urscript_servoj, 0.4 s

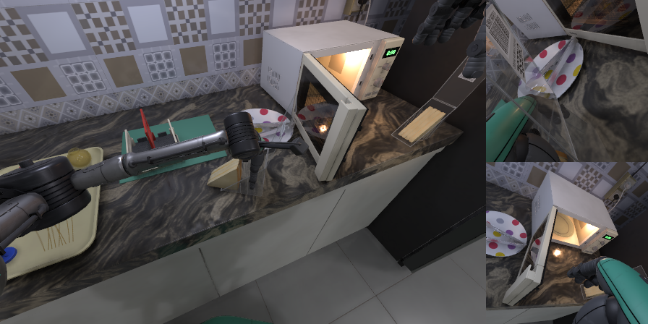R joints -2 132 36 115 113 -65 48, 428 -204 396, 0 0 -100, 100 0 0, 96, tips 15 -12 123, 21 106 124, 4 106 125, -13 107 122, -28 104 102. L joints 61 33 -70 113 31 -87 68, 476 37 72, -1 -1 -100, -100 3 1, 90, tips 15 5 124, 24 -99 125, 6 -99 125, -10 -40 65, -21 -38 58. Torso joints 318. Base. Head 8 43. Camera 106 12 485, 69 11 -72, 15 -99 -1
servoj([-0.0318, 2.3052, 0.6274, 2.0155, 1.9712, -1.1419, 0.8361]) # right
rq_move(0) # right
set_thumb([0.015, -0.012, 0.123]) # right
set_index([0.021, 0.106, 0.124]) # right
set_middle([0.004, 0.106, 0.125]) # right
set_ring([-0.013, 0.107, 0.122]) # right
set_little([-0.028, 0.104, 0.102]) # right
servoj([1.0589, 0.5792, -1.2188, 1.9700, 0.5455, -1.5243, 1.1922]) # left
rq_move(17) # left
set_thumb([0.015, 0.005, 0.124]) # left
set_index([0.024, -0.099, 0.125]) # left
set_middle([0.006, -0.099, 0.125]) # left
set_ring([-0.010, -0.040, 0.065]) # left
set_little([-0.021, -0.038, 0.058]) # left
set_torso([0.318])
set_base([0.000, 0.000, 0.0000])
set_head([0.1476, 0.7474])

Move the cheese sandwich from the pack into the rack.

servoj([1.1193, 0.5692, -1.1541, 1.9974, 0.6313, -1.6053, 1.1480]) # left
rq_move(49) # left
set_thumb([0.015, -0.001, 0.125]) # left
set_index([0.024, -0.095, 0.126]) # left
set_middle([0.006, -0.094, 0.125]) # left
set_ring([-0.010, -0.040, 0.066]) # left
set_little([-0.021, -0.039, 0.059]) # left
